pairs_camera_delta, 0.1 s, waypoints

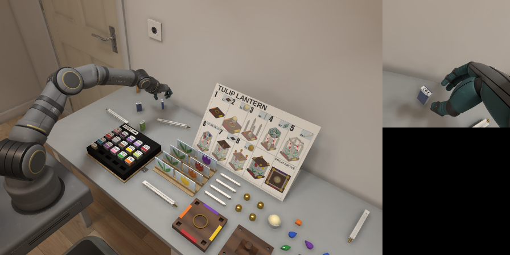R -143 -147 1283, -16 49 86, 88 -31 35, 35, tips 13 16 105, 18 63 105, 3 63 105. Base. Camera 1627, 5 -76 -65

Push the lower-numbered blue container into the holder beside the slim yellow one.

position x=+5 y=-5 z=+18 rotation rx=+2.1 ry=+13.1 rz=+7.9 grip=+1 thumb thumb_x=+0 thumb_y=+0 thumb_z=+0 index index_x=-1 index_y=+1 index_z=+1 middle middle_x=+0 middle_y=+0 middle_z=+0 | base forward=+0 left=+0 turn_left=+0.0
